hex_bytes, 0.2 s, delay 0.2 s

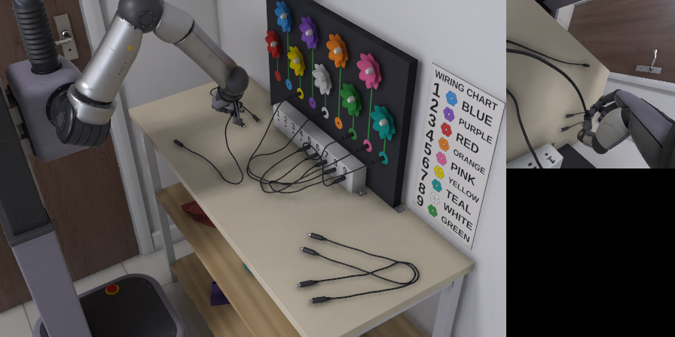R -97 875 1369, 43 76 49, -88 22 43, 2, tips 14 28 90, 16 48 92, 6 37 53, -8 36 47. Base. Camera 1013, -3 62 79, 100 6 0

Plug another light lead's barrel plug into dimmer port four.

88770C9499B38AF93CFFF800800800800800800800800800800800800800800800
